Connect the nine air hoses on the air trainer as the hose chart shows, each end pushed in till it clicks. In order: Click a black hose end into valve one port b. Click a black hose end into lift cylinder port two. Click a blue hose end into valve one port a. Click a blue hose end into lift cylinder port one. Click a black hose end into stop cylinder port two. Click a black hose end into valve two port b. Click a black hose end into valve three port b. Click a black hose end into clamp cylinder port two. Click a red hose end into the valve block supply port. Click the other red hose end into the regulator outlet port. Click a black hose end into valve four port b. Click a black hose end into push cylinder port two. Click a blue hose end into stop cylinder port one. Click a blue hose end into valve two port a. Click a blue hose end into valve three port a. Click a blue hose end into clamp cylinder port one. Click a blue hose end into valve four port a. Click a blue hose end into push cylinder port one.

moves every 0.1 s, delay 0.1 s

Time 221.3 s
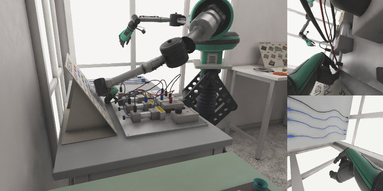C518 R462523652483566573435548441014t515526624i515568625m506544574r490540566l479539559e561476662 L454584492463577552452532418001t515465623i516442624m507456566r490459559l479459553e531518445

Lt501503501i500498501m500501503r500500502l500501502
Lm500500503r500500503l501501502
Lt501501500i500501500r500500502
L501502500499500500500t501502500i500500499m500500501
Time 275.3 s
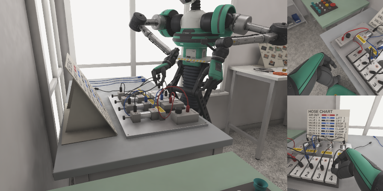C518 R521567513503580440401493486000t515538624i515562627m506545563r490543557l478541552e490483585 L569559476455580538493454589014t515474625i515432625m506456574r490460566l478461560e670500507

hold
hold
hold
R500502501
R500504501
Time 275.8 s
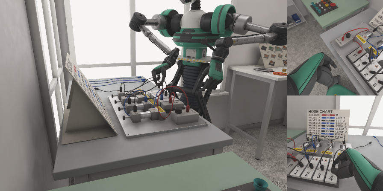C518 R521567513503580440401493485000t515538624i515562627m506545563r490543557l478541552e490483585 L569559476455580538493454589014t515474625i515432625m506456574r490460566l478461560e670500507

R500504500
hold
R500501500
R500502500
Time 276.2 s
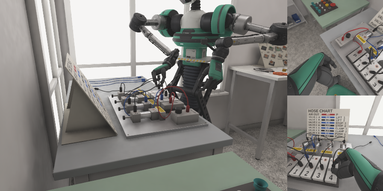C518 R521568513503580440401493485000t515538624i515562627m506545563r490543557l478541552e490484585 L569559476455580538493454589014t515474625i515432625m506456574r490460566l478461560e670500507

hold
Ri502486496
Rt501513496i503484495r500500499
Rt501515495i503482494
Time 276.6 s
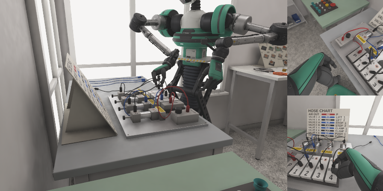C518 R521569513503580440401493485000t515538624i515562627m506545563r490543557l478541552e490484585 L569559476455580538493454589014t515474625i515432625m506456574r490460566l478461560e670500507

Rt501516494i503481494l500501499
Rt501519493i503480493m500500499
Rt501520492i503478492
Rt501519493i504478492
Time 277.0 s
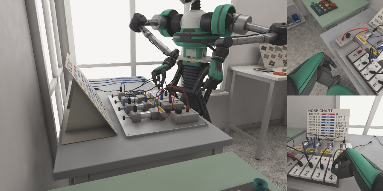C518 R521569513503580440401493485000t515538624i515561627m506545563r490543556l478542551e490484585 L569559476455580538493454589014t515474625i515432625m506456574r490460566l478461560e670500507

Rt502523490i505475490
R500501500t503528487i506470487
R501502500500500501500t503529486i506469486
R501503500t503528487
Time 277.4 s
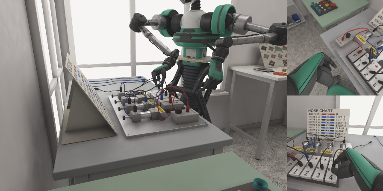C518 R521569513503580440401493486000t515539624i515561627m506545563r490543556l478542551e491484584 L569559476455580538493454589014t515474625i515432625m506456574r490460566l478461560e670500507

hold
R500503500
R500504501
R501505501
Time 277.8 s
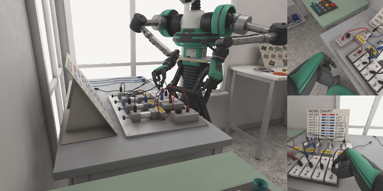C518 R521569513502580440401492486000t515539624i516561627m506545563r490543556l478542551e491485584 L569559476455580538493454589014t515474625i515432625m506456574r490460566l478461560e670500507

R501506501
hold
R500504500
hold
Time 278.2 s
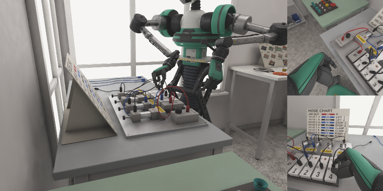C518 R521570513502580440401492486000t515539624i516561627m506545563r490543556l478542551e491485584 L569559476455580538493454589014t515474625i515432625m506456574r490460566l478461560e670500507

hold
hold
R501503500t503530486i506467485
R501504499
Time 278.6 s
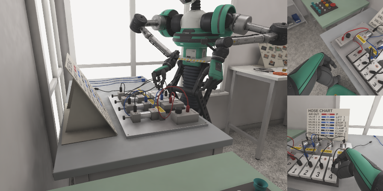C518 R521570513502580440401492486000t516539624i516561627m506545563r490543556l478542551e491485584 L569559476455580538493454589014t515474625i515432625m506456574r490460566l478461560e670500507

R502506499t503530485
R502508500
R501509501t502530485
R501510502i506466484
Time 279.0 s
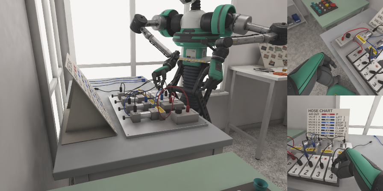C518 R521571513502580440401491486000t516540624i516561627m506545563r490543556l478542551e491486584 L569559476455580538493454589014t515474625i515432625m506456574r490460566l478461560e670500507

R501511502
R501512501t502528487i506464483
R501509500
R501509501
